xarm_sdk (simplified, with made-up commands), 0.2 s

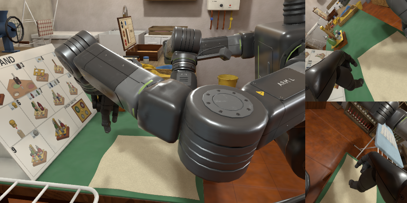R 324 198 108, 0 0 -100, -1 100 0, 25, tips 15 19 124, 15 75 126, 6 44 74, -10 40 66, -21 39 59. L 518 195 107, 0 0 -100, -1 100 0, 26, tips 15 -18 124, 15 -75 126, 6 -43 74, -10 -40 66, -22 -39 60. Base. Camera 323 745 385, 14 -92 -36, -99 -15 0
right.set_servo_cartesian([324.0, 197.5, 107.8, -179.9, 0.3, -179.5])
right.set_gripper_position(224)
right.move_thumb(14.6, 19.1, 124.2)
right.move_index(15.2, 75.1, 125.7)
right.move_middle(6.4, 43.7, 74.2)
right.move_ring(-9.6, 40.1, 66.3)
right.move_little(-21.3, 39.2, 59.5)
left.set_servo_cartesian([518.1, 195.4, 106.8, -179.9, -0.2, -179.7])
left.set_gripper_position(228)
left.move_thumb(15.1, -18.5, 124.4)
left.move_index(15.0, -74.9, 125.8)
left.move_middle(6.4, -43.5, 74.4)
left.move_ring(-9.7, -39.9, 65.9)
left.move_little(-21.7, -39.4, 59.8)
base.move(0.0, 0.0, 0.0)

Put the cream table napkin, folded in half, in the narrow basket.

right.set_servo_cartesian([324.1, 197.4, 97.5, -179.8, 0.2, -179.5])
right.set_gripper_position(223)
right.move_thumb(14.7, 18.3, 124.2)
right.move_index(15.2, 74.3, 125.7)
right.move_middle(6.3, 43.7, 73.7)
right.move_ring(-9.7, 40.1, 66.5)
right.move_little(-20.9, 39.2, 59.0)
left.set_servo_cartesian([518.2, 195.2, 96.9, -179.9, -0.3, -179.7])
left.move_thumb(15.0, -18.2, 124.3)
left.move_index(15.0, -74.5, 125.7)
left.move_middle(6.3, -43.4, 74.5)
left.move_ring(-9.7, -39.8, 65.5)
left.move_little(-21.5, -39.5, 59.8)
